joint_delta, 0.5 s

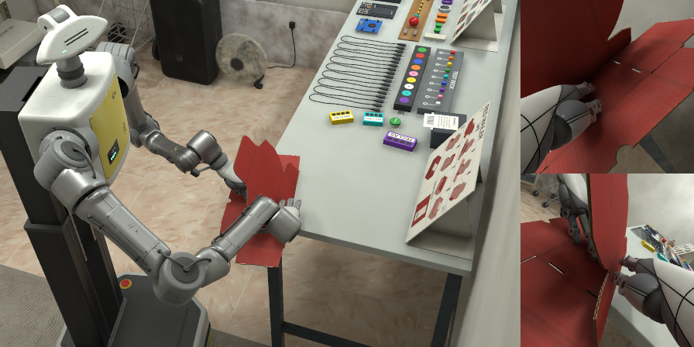R joints 52 38 -66 96 89 -45 -38, 584 -8 832, 0 16 -99, 0 99 16, 39, tips 31 106 100, 29 155 105, 5 165 110, -19 156 105. L joints -8 24 -40 129 -7 -71 33, 427 143 802, 7 -5 -100, -97 24 -8, 40, tips 30 -104 102, 29 -155 105, 5 -165 110, -19 -156 105. Torso joints 773. Base. Camera 741 -1289 2240, -13 73 -67, 99 13 -4

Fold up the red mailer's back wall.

R488521567397641475333502t500498502i500500500m500501500r500499500 L513499497489520469496512t496515513i500501500m504508508r500500500 T499 B500500500
